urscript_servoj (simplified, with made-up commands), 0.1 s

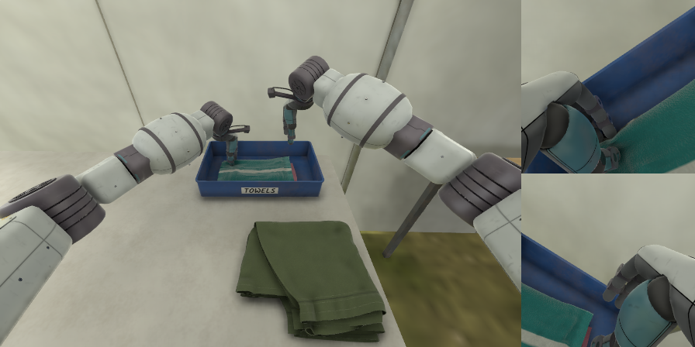R joints 105 29 -63 81 48 -81 45, 932 -107 176, -4 0 -100, 100 0 -4, 53, tips 21 22 153, 30 95 155, 6 95 155. L joints 99 25 -67 68 47 -70 40, 964 122 38, -10 0 -100, -100 0 10, 14, tips 22 -42 151, 30 -75 153, 6 -79 153. Torso joints 394. Base. Head 0 39. Camera 235 0 555, 78 0 -63, 0 -100 0
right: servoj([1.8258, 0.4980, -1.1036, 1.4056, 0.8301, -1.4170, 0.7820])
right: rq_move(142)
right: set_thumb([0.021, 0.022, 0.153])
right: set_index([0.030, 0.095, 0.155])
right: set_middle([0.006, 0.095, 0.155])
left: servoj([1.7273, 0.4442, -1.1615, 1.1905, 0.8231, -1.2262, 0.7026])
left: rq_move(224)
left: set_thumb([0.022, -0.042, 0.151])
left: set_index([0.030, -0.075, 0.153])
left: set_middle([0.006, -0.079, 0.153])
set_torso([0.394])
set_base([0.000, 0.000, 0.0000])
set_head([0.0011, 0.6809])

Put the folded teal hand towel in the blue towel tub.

right: rq_move(141)
right: set_index([0.030, 0.094, 0.155])
left: servoj([1.7278, 0.4424, -1.1609, 1.1866, 0.8295, -1.2322, 0.6984])
left: rq_move(255)
left: set_thumb([0.024, -0.058, 0.146])
left: set_index([0.030, -0.065, 0.150])
left: set_middle([0.006, -0.073, 0.152])
set_base([0.000, 0.000, -0.0001])
